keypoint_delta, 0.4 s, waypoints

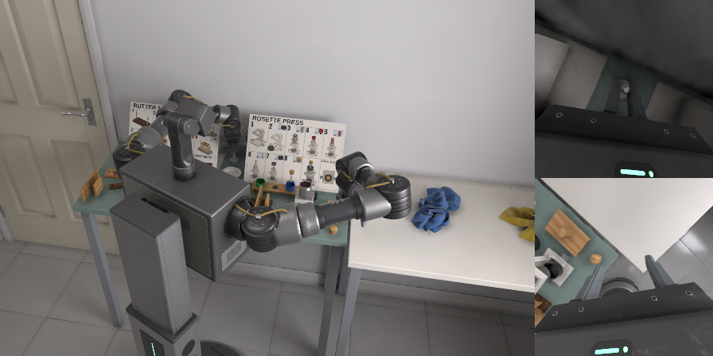R 336 1215 1330, 22 95 22, 71 -1 -71, 72. L -135 1303 1874, -2 87 50, 100 0 3, 13. Base. Camera 1368, 1 61 79, 100 -1 0

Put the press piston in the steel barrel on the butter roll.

R500500498500500503499501503 L499490489489500499516500500 B500500499
